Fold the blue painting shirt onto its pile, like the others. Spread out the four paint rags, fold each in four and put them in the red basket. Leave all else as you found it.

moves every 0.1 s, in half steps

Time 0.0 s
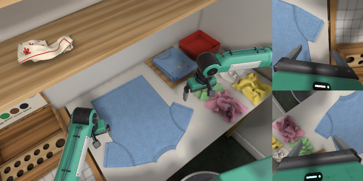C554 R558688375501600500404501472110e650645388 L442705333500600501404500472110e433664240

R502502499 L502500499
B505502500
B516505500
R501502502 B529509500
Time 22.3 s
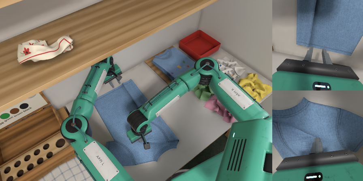C554 R488730338500600500415500447000e565660388 L457715419512599507416514448033e434660322

R476476483500500500525e477488485
R482460488
R488448494501500502506
R493450497
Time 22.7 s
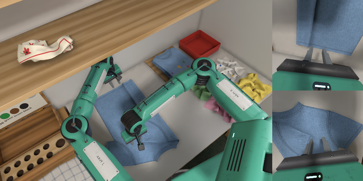C554 R483722335500600500415500447032e561656385 L457715419512599507416514448033e434661322

R499464498
R500482497
hold
hold
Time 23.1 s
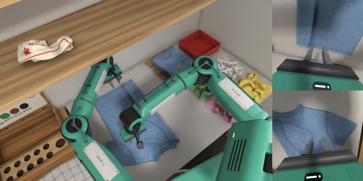C554 R483717335500600500415500447032e561653385 L457715419512599507416514448033e434661322

hold
hold
R517500510500502500500 L497500492500502503500
R533498523500504500500 L491498484
R554494538500506500500 L485498476498504504500
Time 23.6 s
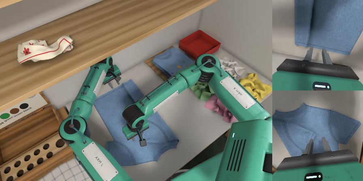C554 R486717338500600500414500449032e565653387 L456714417511599507415513449033e432660321

R565494547500506500500e573490537 L484496467496506508500
R571494555500506500500e580490537 L481496459494508509500
R572494560500508500500e586494535 L482496454496508508500
R566496559500508500500e581496528 L487500450496508508500
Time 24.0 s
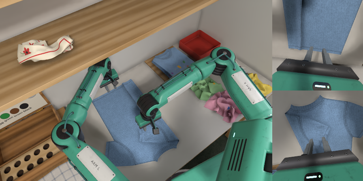C554 R502715351500600500411500454032e581652394 L451714408505600503412506454033e427658316

R560496558500508500500 L493500451496508508500
R555498557500508500500 L495498452496508508500
R549500559500508500500 L497500451495508506500
R539500566500508497500 L504502446498510504500
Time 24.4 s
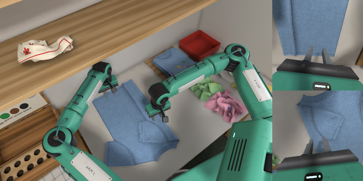C554 R511715362499600500409499458032e597652399 L450713399500600501409501458033e422657309

R530500574500510497500 L508502443498510501500
R517502583500510500500 L513502435500508500500e474492460
R509502592501508502500e532504504 L519502433500508500500
R500500598500508500500e518500502 L524504429500508500500
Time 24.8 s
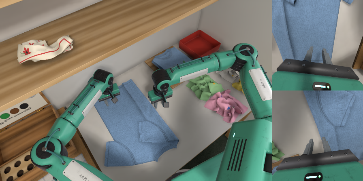C554 R516714382500600500406500465032e607653400 L453714384500600501406500465033e416656299

R492500599500508500500 L526504430499508498500
R485502596502510499500 L530506432499508498500
R481502592503510500500 L534504437499510498500
R476502583501508502500 L540506442498508501500
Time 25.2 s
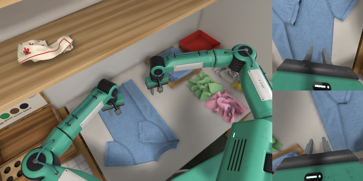C554 R512715403500600500404500472032e606655400 L459715370500600501404500471033e411656291

R471504580501506502500e463504497 L548506447498506501500
R468506579501506502500e452500495 L554508452499506498500
R466508580503506500500 L559510456499506498500
R462512578503506500500 L567512460500506500500e510494517
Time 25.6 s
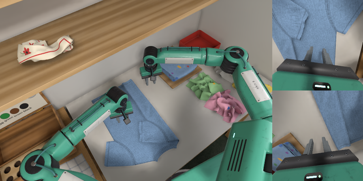C554 R505716420500600500403500476032e598656399 L471716360500600500403500476033e410657289

R459516578500506500500 L575514464500508500500
R460516575500506500500 L576514469
R460514568501506502500 L572512474500506500500
R465512551 L559510480
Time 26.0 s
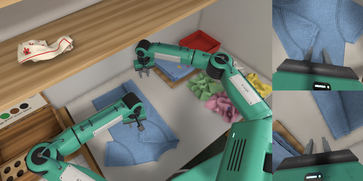C554 R497719436500600499402500480032e583661396 L486719354500600501402500480033e413656295

R475508535503502500500 L544508486499504498500
R487504516503502500500 L526504492
hold
hold
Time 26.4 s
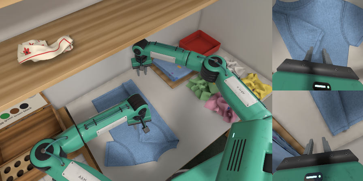C554 R494720439500600500402500481032e576663394 L490720353500600500402500481033e415657298

hold
R502500499 B500500501
B501501509
B502504524
